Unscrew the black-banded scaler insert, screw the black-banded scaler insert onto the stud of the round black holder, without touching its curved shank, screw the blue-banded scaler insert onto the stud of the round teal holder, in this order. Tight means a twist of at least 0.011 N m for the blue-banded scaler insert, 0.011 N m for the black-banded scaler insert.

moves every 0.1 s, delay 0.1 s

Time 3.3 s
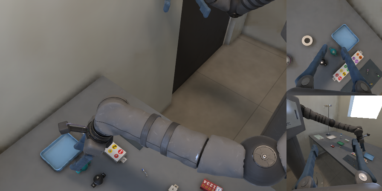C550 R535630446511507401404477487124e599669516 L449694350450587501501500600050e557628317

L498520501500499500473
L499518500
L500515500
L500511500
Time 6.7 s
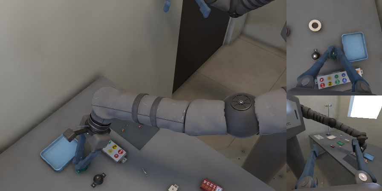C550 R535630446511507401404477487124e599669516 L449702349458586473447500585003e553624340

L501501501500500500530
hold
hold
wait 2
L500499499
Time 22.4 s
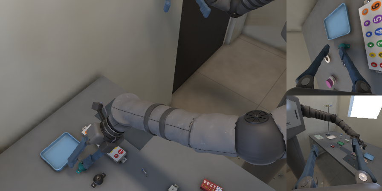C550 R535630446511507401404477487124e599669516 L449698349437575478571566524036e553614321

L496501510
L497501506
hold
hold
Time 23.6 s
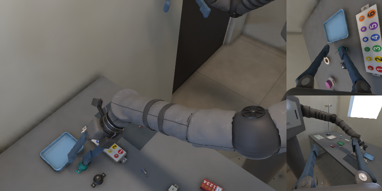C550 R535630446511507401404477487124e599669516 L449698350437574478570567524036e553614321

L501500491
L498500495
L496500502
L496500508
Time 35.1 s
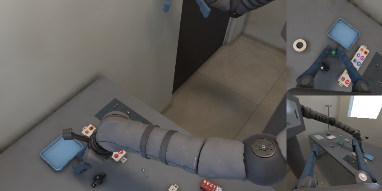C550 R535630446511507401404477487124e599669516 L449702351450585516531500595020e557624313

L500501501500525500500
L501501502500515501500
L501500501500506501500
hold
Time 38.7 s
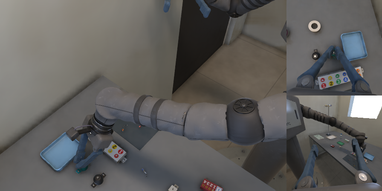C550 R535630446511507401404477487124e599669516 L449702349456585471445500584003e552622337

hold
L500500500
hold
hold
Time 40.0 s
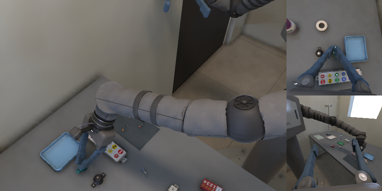C550 R535630446511507401404477487124e599669516 L455698344460585465434499575003e552618330

L528504476500479499500
L521506483500482499500
L513506489500487499500
L507505494
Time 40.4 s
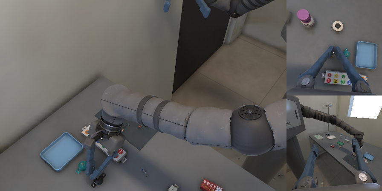C550 R535630446511507401404477487124e599669516 L462700338467585458421500561003e552618327

L503503498499496500500
hold
hold
L500500500500500500500
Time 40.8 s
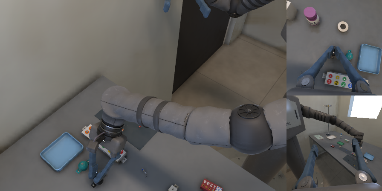C550 R535630446511507401404477487124e599669516 L463701337470585456418500557003e552618328

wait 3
L500501500
L500503500
L500504499
L500504500
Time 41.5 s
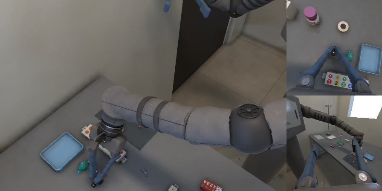C550 R535630446511507401404477487124e599669516 L463701337470585456418500557003e552619328

L500503500
hold
L500501500
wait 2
L500501500500503500500
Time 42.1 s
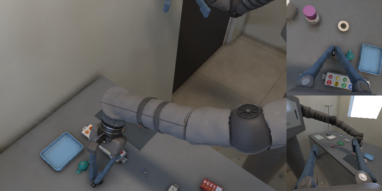C550 R535630446511507401404477487124e599669516 L463702337470585456418500557003e552619328

L500501500500506500500
L499501501500511500500
L499501501500515500500
L499501501500518500500
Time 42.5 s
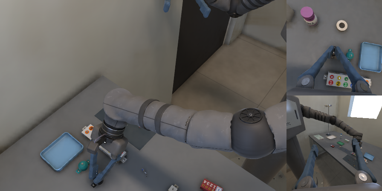C550 R535630446511507401404477487124e599669516 L463702337465585460424500565003e553618324

L499501501500519500500
L499501501500520500500
L499501501500521500500
L499501502500521499500
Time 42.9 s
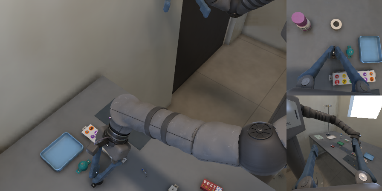C550 R535630446511507401404477487124e599669516 L463702338457584468441500580003e555617314

L499501502500521499500
L499501502500521500500
L499501502500522500500
L499500502500522500500
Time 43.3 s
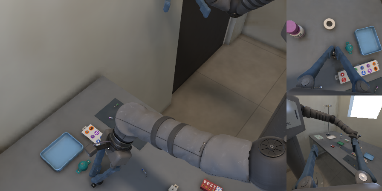C550 R535630446511507401404477487124e599669516 L462702338451585480462500592003e558617306

L499500502500522500500
L499500502500522500500
L499500502500523500500
L500500502499523500500
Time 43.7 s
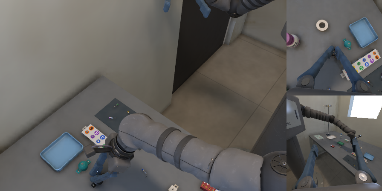C550 R535630446511507401404477487124e599669516 L462702339448585493486499599003e561617300

L500500502499523501500e507498486
L500500502499522501500
L500500502500522500500
L500501502500522500500
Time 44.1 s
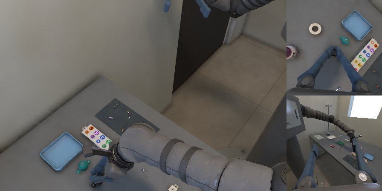C550 R535630446511507401404477487124e599669516 L462702339447585507513500599003e564617295

L500500502499522500500
L500500502499521501500
L500500502499521500500
L500500502500521500500
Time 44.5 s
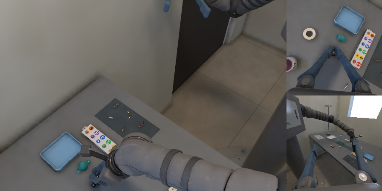C550 R535630446511507401404477487124e599669516 L462702340451585521540500592003e565618293

L501500502500521500500
L501500502500521501500
L501500502499521501500
L501501502499521501500
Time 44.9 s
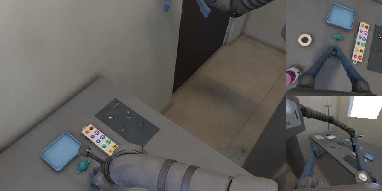C550 R535630446511507401404477487124e599669516 L463702341458585532560500580003e566620294

L501501501499520500500
L501501501500516500500
L501500501500512500500
L500500501500508500500
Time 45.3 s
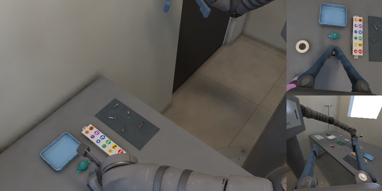C550 R535630446511507401404477487124e599669516 L463702341464585539573500569003e564622297

L500499501
L500499500
hold
hold
hold
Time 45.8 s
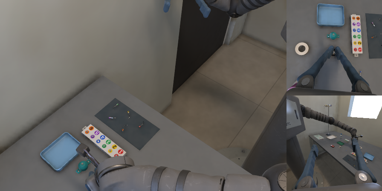C550 R535630446511507401404477487124e599669516 L463702341466585540576500565003e564623298

L500499500500500500530
hold
hold
hold
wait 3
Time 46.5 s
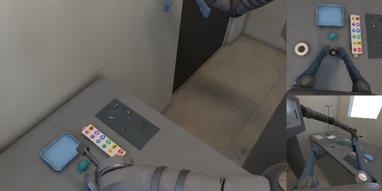C550 R535630446511507401404477487124e599669516 L463702341466585540576500565036e564622298

hold
L500498499496501503500
L501495500489503507500
L502492501484505511500
L502492502480507513500
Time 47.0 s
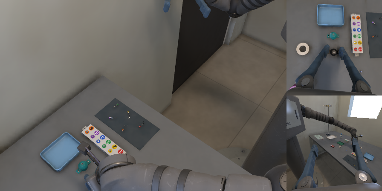C550 R535630446511507401404477487124e599669516 L463701341462586535577507564036e564619295

L501493501479507513500
L500494501478507513500
L500494500477507512500
L499495500477507512500
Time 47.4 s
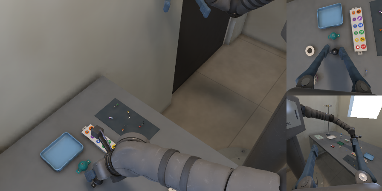C550 R535630446511507401404477487124e599669516 L464699341452586517578533553036e564612294

L498496500476507511500
L497497500476507511500
L497498499475506510500
L495499499475506510500
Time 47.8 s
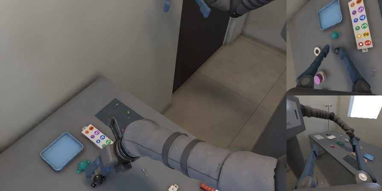C550 R535630446511507401404477487124e599669516 L463697341441580497576557532036e561607298

L495500500479505508500
L496499500
hold
hold
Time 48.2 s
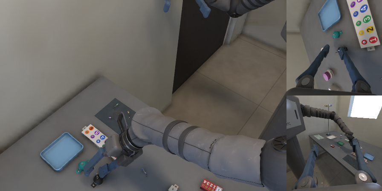C550 R535630446511507401404477487124e599669516 L462697341435575486573567517036e558606303

hold
hold
L499501500
L498501498
L499501495
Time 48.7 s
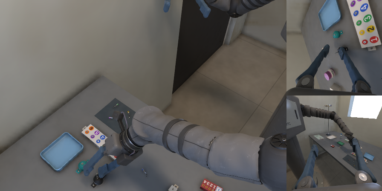C550 R535630446511507401404477487124e599669516 L461697341435574485572567517036e558606303

L500501491
L502501487
L502500486
L503500489
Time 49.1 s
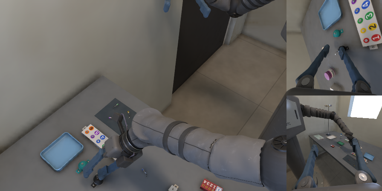C550 R535630446511507401404477487124e599669516 L462698338435574485573567517036e559606301

L503501495
L502501503
L501501509
L499500513
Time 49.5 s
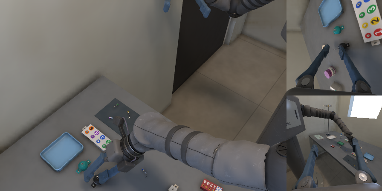C550 R535630446511507401404477487124e599669516 L463698337435574485572567517036e559606300

L497500513
L495500509
L495500503
L498500497
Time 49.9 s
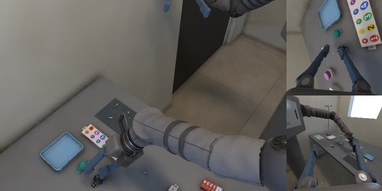C550 R535630446511507401404477487124e599669516 L462698340435574485572567517036e558607303

L500499491
L502499487
L502500487
L503500490e502496494
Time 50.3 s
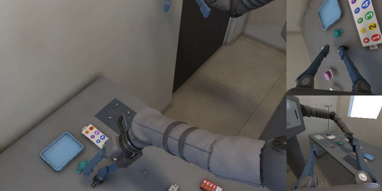C550 R535630446511507401404477487124e599669516 L462698338435575485573567517036e559607301

L503500494
L502500502
L501500509
L499500513
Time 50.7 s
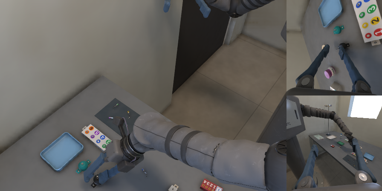C550 R535630446511507401404477487124e599669516 L463698337435574485572567517036e559606301

L497500513
L496500509
L496500504
L498500497
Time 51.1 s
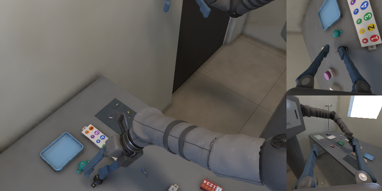C550 R535630446511507401404477487124e599669516 L462698341435574485572567517036e558606303

L500500491
L501500487
L502500486
L503501490
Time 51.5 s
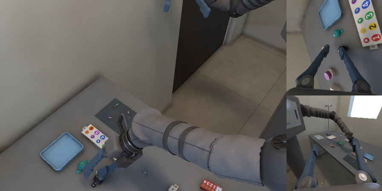C550 R535630446511507401404477487124e599669516 L462698338435575485573567517036e559606301

L503501494
L502501502
L500500509
L498500513
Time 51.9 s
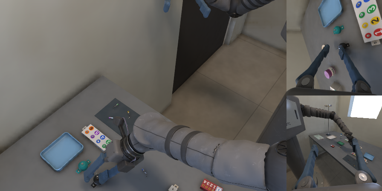C550 R535630446511507401404477487124e599669516 L463698337435574485572567517036e559606300

L497500514
L496500509
L496500503
L498500496
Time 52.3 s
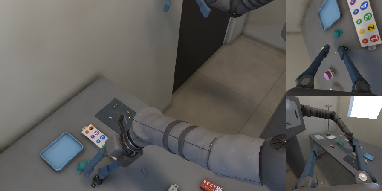C550 R535630446511507401404477487124e599669516 L462698341435574485572567517036e558607303

L500500491
L501500487
L502500487
L503500489
